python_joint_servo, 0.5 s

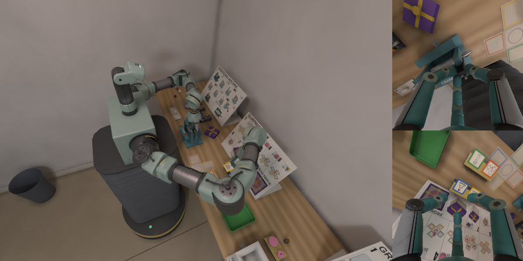R joints 118 58 -111 105 -110 108 100, 463 -339 220, 0 0 -100, 0 100 0, 44, tips 0 -30 146, 26 15 147, -26 15 147. L joints 86 21 -81 125 -131 122 -30, 365 43 149, 1 -1 -100, -2 -100 1, 15, tips 0 25 148, 9 -6 147, -9 -6 147. Torso joints 390. Base. Camera 40 -667 1008, 29 60 -75, 92 -39 4
right.servo_j([2.060, 1.008, -1.946, 1.833, -1.920, 1.882, 1.744])
right.gripper.move(0.044)
right.move_thumb(0.000, -0.030, 0.146)
right.move_index(0.026, 0.015, 0.147)
right.move_middle(-0.026, 0.015, 0.147)
left.servo_j([1.504, 0.370, -1.410, 2.177, -2.295, 2.123, -0.517])
left.gripper.move(0.015)
left.move_thumb(0.000, 0.025, 0.148)
left.move_index(0.009, -0.006, 0.147)
left.move_middle(-0.009, -0.006, 0.147)
torso.move(0.390)
base.move(0.000, 0.000, 0.000)

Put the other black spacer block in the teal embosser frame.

left.servo_j([1.448, 0.376, -1.460, 2.181, -2.352, 2.079, -0.499])
left.gripper.move(0.000)
left.move_thumb(0.000, 0.006, 0.139)
left.move_index(0.008, 0.006, 0.143)
left.move_middle(-0.009, 0.006, 0.144)
